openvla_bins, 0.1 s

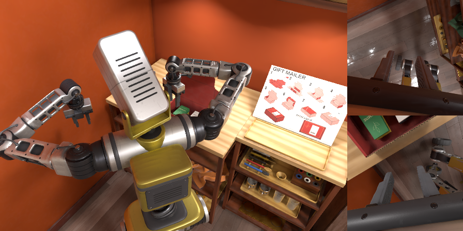R 1 -68 1286, 2 74 67, 63 52 -58, 44. L -400 31 1164, -4 64 77, 94 -25 25, 40. Base. Camera 1036, -2 -74 -67

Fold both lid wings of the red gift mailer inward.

128 128 128 128 128 128 102 128 128 128 128 128 128 92 130 128 124
